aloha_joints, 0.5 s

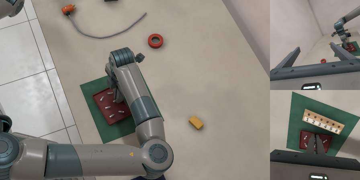R joints 74 30 -81 113 -99 96 80, 515 -91 27, -7 2 -100, 2 -100 -2, 6. L joints 41 31 13 93 -75 90 -58, 656 296 319, 33 -94 -7, -91 -30 -29, 128. Torso joints 646. Camera 168 -772 1514, 25 40 -88, 86 -51 1
[0.715, 0.540, 0.220, 1.620, -1.315, 1.564, -1.014, 1.00, 1.293, 0.518, -1.415, 1.965, -1.721, 1.667, 1.403, 0.05, 0.646]

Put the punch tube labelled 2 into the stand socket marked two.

[0.715, 0.540, 0.219, 1.620, -1.316, 1.564, -1.014, 1.00, 1.276, 0.646, -1.387, 2.255, -2.002, 1.530, 1.367, 0.00, 0.646]
